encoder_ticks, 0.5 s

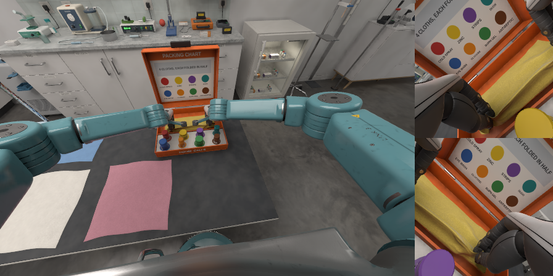R joints 85 22 -99 82 34 -60 81, 625 -84 35, 11 0 -99, 99 1 11, 0, tips 12 41 123, 21 49 125, 3 52 124. L joints 84 23 -98 83 33 -61 81, 625 95 34, 11 0 -99, -99 -1 -11, 0, tips 10 -38 125, 21 -47 125, 4 -51 126. Torso joints 275. Base. Head -8 52. Camera 155 -10 523, 61 -9 -79, -14 -99 0
3013,2293,920,2983,2437,1362,2970,0,12,41,123,21,49,125,3,52,124,3004,2311,932,2994,2427,1356,2966,0,10,-38,125,21,-47,125,4,-51,126,275,0,0,2048,1958,2639

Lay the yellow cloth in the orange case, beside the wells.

3013,2279,925,2942,2482,1376,2931,0,19,68,110,19,29,115,4,45,120,3005,2301,935,2959,2467,1373,2929,0,19,-73,109,18,-27,114,5,-38,119,275,0,0,2048,1957,2639
